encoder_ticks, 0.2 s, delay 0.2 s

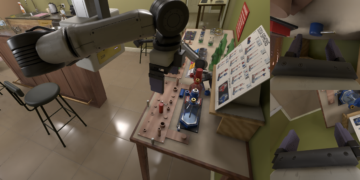R joints 121 39 -106 83 -67 97 -138, 567 -253 485, 0 0 -100, 0 100 0, 94. L joints 53 48 -76 69 104 -29 -44, 639 321 45, 51 -49 -71, 69 72 0, 62. Torso joints 455. Base. Camera 712 -587 751, -48 60 -65, 83 55 -10
3420,2496,847,2998,1282,3153,482,94,2652,2592,1180,2837,3230,1713,1543,62,455,0,0,2048

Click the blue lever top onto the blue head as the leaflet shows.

3420,2496,847,2998,1282,3153,482,94,2648,2573,1185,2813,3234,1712,1529,62,455,0,0,2048
